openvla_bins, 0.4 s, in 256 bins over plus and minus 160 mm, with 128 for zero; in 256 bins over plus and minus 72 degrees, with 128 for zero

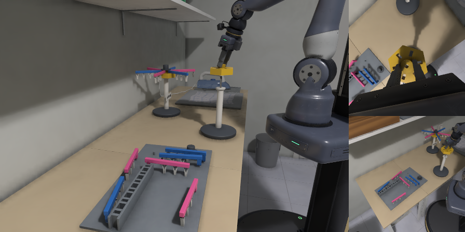R 209 -228 1046, -26 83 49, 62 -25 74, 31. Base. Camera 1178, 0 -95 -31

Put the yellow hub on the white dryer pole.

128 135 131 128 128 128 1 128 128 128
